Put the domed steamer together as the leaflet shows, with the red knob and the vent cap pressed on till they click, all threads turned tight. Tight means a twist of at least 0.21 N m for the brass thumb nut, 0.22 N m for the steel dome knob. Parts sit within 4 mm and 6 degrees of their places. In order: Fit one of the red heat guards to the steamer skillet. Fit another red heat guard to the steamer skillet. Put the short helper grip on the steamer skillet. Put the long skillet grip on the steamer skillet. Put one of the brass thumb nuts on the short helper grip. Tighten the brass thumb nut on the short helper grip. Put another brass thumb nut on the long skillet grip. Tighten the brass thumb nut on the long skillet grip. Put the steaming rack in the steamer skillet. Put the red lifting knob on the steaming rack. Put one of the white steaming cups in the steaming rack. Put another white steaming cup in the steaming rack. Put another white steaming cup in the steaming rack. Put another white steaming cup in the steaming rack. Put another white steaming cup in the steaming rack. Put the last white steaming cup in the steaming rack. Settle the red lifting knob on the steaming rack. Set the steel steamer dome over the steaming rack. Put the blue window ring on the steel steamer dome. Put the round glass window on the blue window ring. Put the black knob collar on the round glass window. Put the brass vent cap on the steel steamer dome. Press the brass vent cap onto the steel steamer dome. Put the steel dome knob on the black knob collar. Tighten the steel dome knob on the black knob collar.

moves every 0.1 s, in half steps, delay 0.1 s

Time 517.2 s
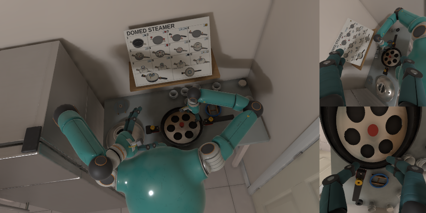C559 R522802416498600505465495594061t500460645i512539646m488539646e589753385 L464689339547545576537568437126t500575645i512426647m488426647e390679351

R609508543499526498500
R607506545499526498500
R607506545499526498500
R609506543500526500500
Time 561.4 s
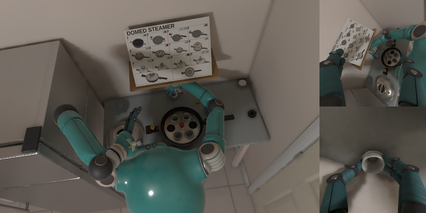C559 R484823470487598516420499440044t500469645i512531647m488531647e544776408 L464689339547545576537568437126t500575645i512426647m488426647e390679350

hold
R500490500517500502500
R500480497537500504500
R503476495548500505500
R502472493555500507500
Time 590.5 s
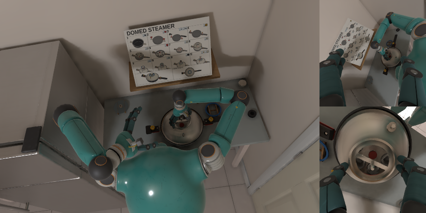C559 R495796405500600500419500442117t500432646i512566647m488566647e570745400 L464689339547545576537568437126t500575645i512426647m488426647e390679350

R500488500i500502500m500502500
hold
hold
R520472512499484498500t500506500i500496500m500495500 Lt500496500i500504500m500504500
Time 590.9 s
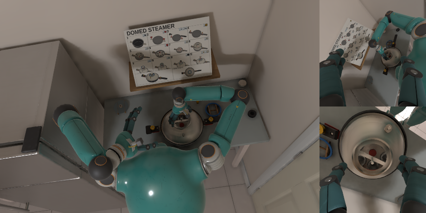C559 R495793405500600500419500442122t500430646i512569647m488569647e570744400 L464689339547545576537568437126t500575645i512426647m488426647e390679350

R541450526502468499500t500513500i500488500m500488500 Lt500488500i500512500m500512500
R568476543502462499500m500488500 Lt500488500i500512500m500512500
R591516556502458499500t500509500i500489500m500488500 Lt500490500i500511500m500511500
R600534561502458499500t500505500i500489500m500488500 Lt500493500i500511500m500511500
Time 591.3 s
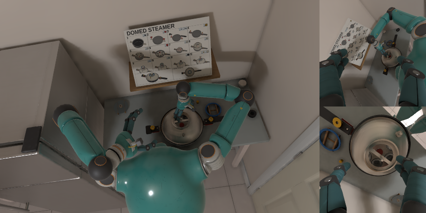C559 R507788412501600500434501425099t500441646i512558647m488558647e580743393 L464689339547544576537568437109t500564646i512438647m488438647e390679350

R598536562503458500500t500504500i500489500m500488500 Lt500494500i500511500m500511500
R598538562503456500500t500505500i500489500m500488500 Lt500494500i500511500m500511500
R599540559507456499500t500507500i500489500m500488500 Lt500494500i500511500m500511500
R598542558514458499500t500508500i500488500m500488500e541496446 Lt500493500i500511500m500511500
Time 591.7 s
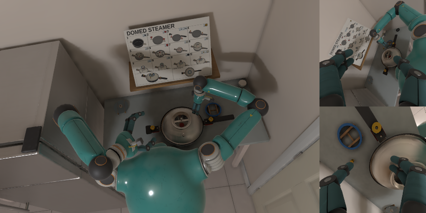C559 R529796426501600502462503408081t500447646i512546647m488544647e591745381 L464689339547545576537568437089t500556646i512450647m488450647e390679350

R591548553520458499500t500509500i500488500m500488500 Lt500492500i500511500m500511500
R571572541519456498500t500509500i500489500m500495500 Lt500491500i500512500m500512500
R547598527510456497500t500509500i500495500m500495500 Lt500491500i500512500m500512500
R520594515495464497500t500509500i500496500m500497500 Lt500491500i500512500m500512500
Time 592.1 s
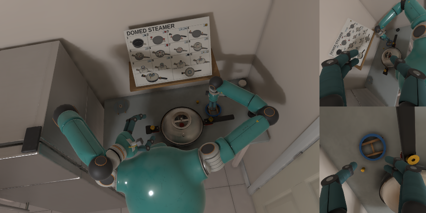C559 R548813437499599514497514401057t500458646i512532647m488533647e597747373 L464689339547545576537568437064t500546646i512465647m488465647e390678350

R504578505485472497500t500503500i500499500m500499500 Lt500492500i500511500m500511500
R498544501488484497500t500505499i500494499m500494499 Lt500489500i500506500m500506500
R499514498494494499500i500499500m500499500 Lt500488500i500505500m500505500
Rt500505500 Lt500488500
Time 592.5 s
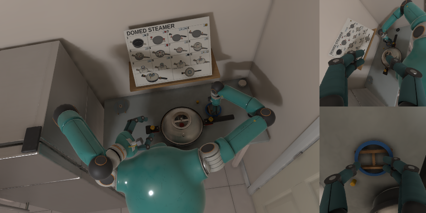C559 R548824437500600506511506401049t500464646i512529647m488530646e595753377 L464689339547545576537568437045t500536646i512474647m488474647e390678350

Rt500504500i500499500m500498500 Lt500495499i500506499m500506499
R500502500i500501500m500501500 Lt500496500i500501500m500501500e508508504
R500512503492500499500 Lt500497500
R498524504483498498500 Lt500497500
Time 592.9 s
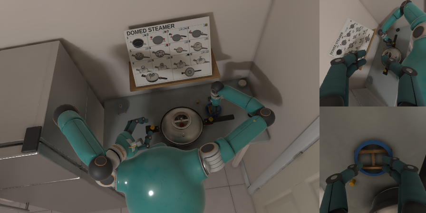C559 R548825437500600505511505401044t500468645i512529647m488529647e595755378 L464690339547545576537568437033t500528646i512478647m488478647e390680352

R499516508 Li500499500m500499500
R499524498
hold
R500504500
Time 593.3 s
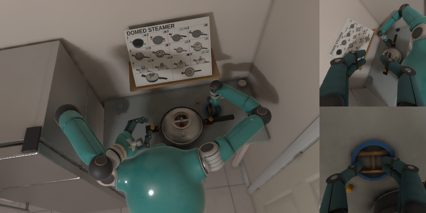C559 R548829438500600499512499401045t500468645i512530647m488530647e593758380 L464689339547545576537568437032t500526646i512476647m488476647e391679351

hold
hold
Rt500496500i500505500m500504500
Rt500495500m500505500
hold
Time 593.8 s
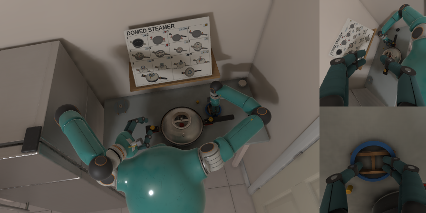C559 R548829438500600499512499401049t500466645i512532647m488532646e593758380 L464689339547545576537568437032t500526646i512476647m488476647e391679351

Ri500503500
Rt500497500i500503500m500503500
Rt500496500i500504500m500503500
Rm500504500
Ri500504500
Rt500495501
Rt500494501i500505501m500505501
hold
R500498500t500493501i500506501
R502476499511500501500m500505501
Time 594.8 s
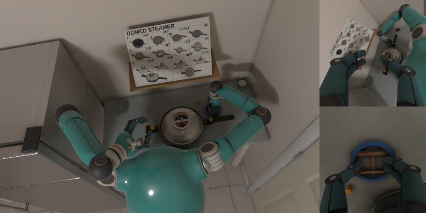C559 R548828438500600499512499401052t500465645i512534647m488534647e593757380 L464689339547545576537568437032t500526646i512476647m488476647e391679351

R497450497522502502500
R482424487520508502500t500494500i500505500
R462412474510516502500m500505500
R440420464497520503500t500493500
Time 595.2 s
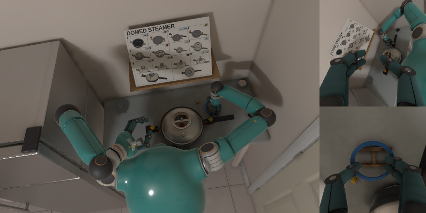C559 R545816436499599511508511401053t500465645i512535647m488535647e597750375 L465689339547545576537568437032t500526646i512476647m488476647e391679351

R425432458486522501500
R417442454480522501500
R414444451482520499500
R417448448487520500500e458486547
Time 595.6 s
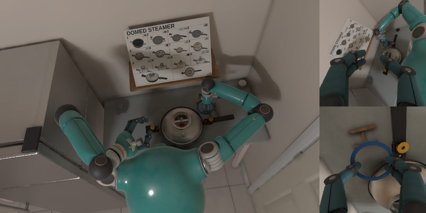C559 R529802426499600502491502400053t500464645i512535647m488535647e590749385 L464689339547545576537568437032t500526646i512476647m488476647e391679351

R417446448494522499500t500493501
R417446448497522500500
R416448449498520501500
R415458448500520500500i500506500m500506500
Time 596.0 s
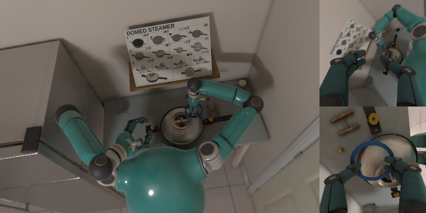C559 R510790415499600498476498403053t500464646i512535647m488535647e579745394 L464689339547545576537568437032t500526646i512476647m488476647e391679351

R420474451500522500500t500492500
R447512466498520501500
R476546483498514501500
R493538495498508501500
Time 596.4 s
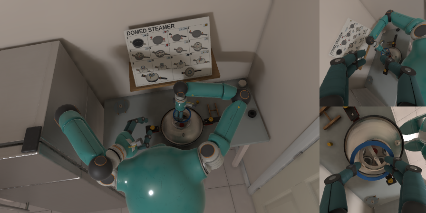C559 R496790406499600498461498408053t500464645i512535646m488535646e570745401 L464689339547545576537568437032t500526646i512476647m488476647e391679351

R499514498
hold
R500500500i500507501m500507501
Rt500492501
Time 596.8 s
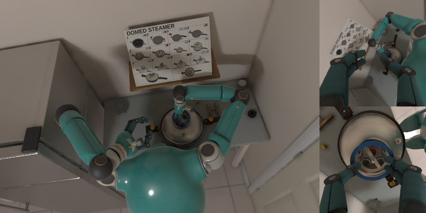C559 R496792405498600498460497409053t500464645i512535646m488535646e570746401 L464689339547545576537568437032t500526646i512476647m488476647e391679351

R501504502
R500526500
R500544497503500500500
R502532499t500491500
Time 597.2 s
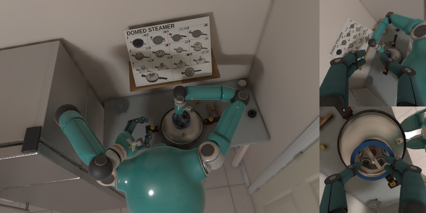C559 R496796405498600498460497409053t500465646i512535647m488535647e571749401 L464689339547545576537568437032t500526646i512476647m488476647e391680351

hold
R500500500t500490500
hold
R500502500t500490501 L500500500
R500506500m500507500
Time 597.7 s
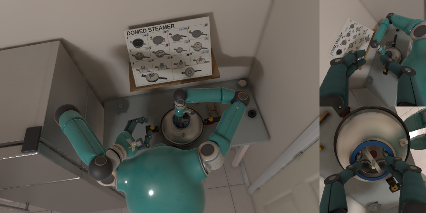C559 R496798405498600499460498409053t500464645i512535647m488535647e571750401 L464689339547545576537568437032t500526646i512476647m488476647e391679351

R500508500
R500510500i500507500
R500512500
R500512500t500490500i500508500
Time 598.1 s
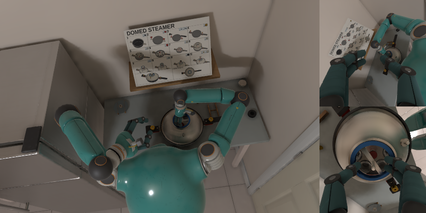C559 R496800405498600499460498408053t500464646i512534647m488534646e571751401 L464689339547545576537568437032t500526646i512476647m488476647e391679351

R500512500m500508500
R500500500
Rm500508501
Rt500489501
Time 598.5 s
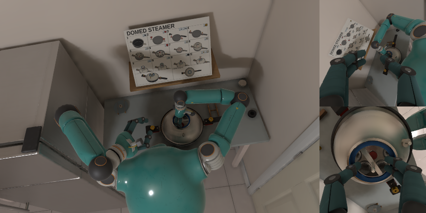C559 R496801405498600499460498408053t500464645i512535646m488535646e571751401 L464689339547545576537568437032t500526646i512476647m488476647e391680351

Ri500508501
hold
hold
Rt500493501i500505501m500505501
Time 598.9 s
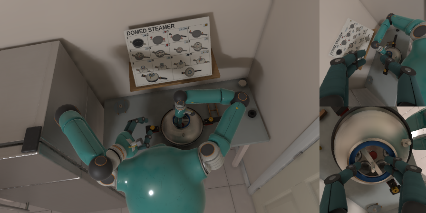C559 R496801405498600499460498408053t500464646i512535647m488534647e571751401 L464689339547545576537568437032t500526646i512476647m488476647e391679351

Rt500499500i500501500m500500501
Rt500509498i500493499m500493499
Rt500517496i500487497m500486497
Rt500521495i500483497m500484496
Rt500497502i500501501m500501501
Rt500490503i500506502
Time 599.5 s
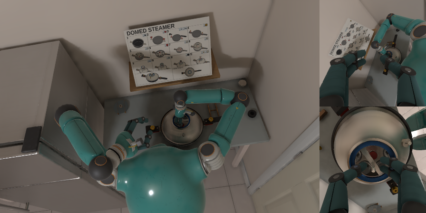C559 R496801405498600499460498409024t500481642i512522644m488522644e571751401 L464689339547545576537568437032t500526646i512476647m488476647e391679351

hold
hold
R500492500
R500480500
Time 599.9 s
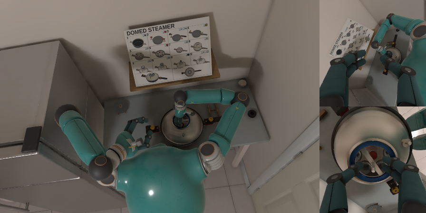C559 R496800405498600499460498408044t500469645i512530646m488530647e571751401 L464689339547545576537568437032t500526646i512476647m488476647e391679351

R500452500
R505432496497502500500
R532442479482512507500
R560466460464522513500
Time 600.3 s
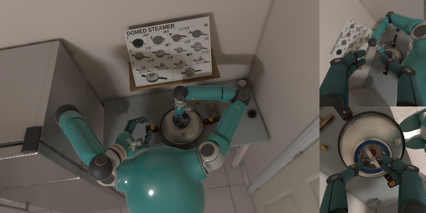C559 R500788402494599490454489412044t500469645i512530646m488530647e574745399 L464689339547544576537568437032t500526646i512476647m488476647e391679351

R572474450457528514500
R571470445459528513500
R562462443462526513500
R555456441463524512500
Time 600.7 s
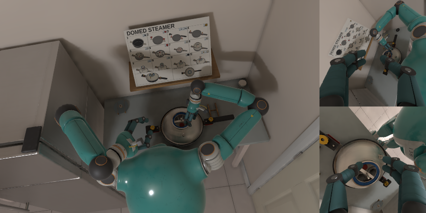C559 R515781389479591464441459431044t500469645i512530646m488530647e592742381 L464689339547545576537568437032t500526646i512476647m488476647e391679351

R548450441468522511500
R541450446471518508500
R525470467481510505500
R507490489
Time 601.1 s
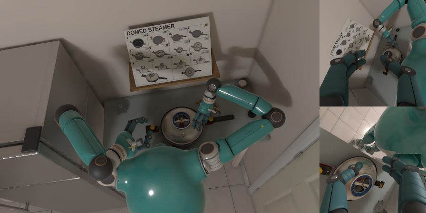C559 R522773379470582452437445446044t500469645i512530646m488530647e599736365 L464689339547545576537568437032t500526646i512476647m488476647e391679351

hold
hold
B499500500
B491500500
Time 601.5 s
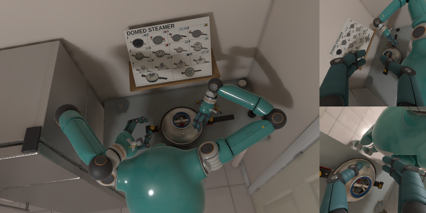C559 R521773379470582452437445446044t500469645i512530646m488530647e599736365 L464689339547545576537568437032t500526646i512476647m488476647e391679351

B478501499
B469501498
B471501498
R501498494500502500500 B484500500
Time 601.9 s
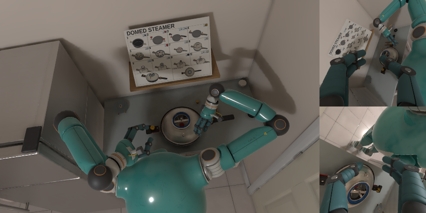C559 R523772367470582452436445446044t500469645i512530646m488530647e601736354 L465689326547544576537569437032t500526646i512476647m488476647e392679340

hold
hold
hold
hold
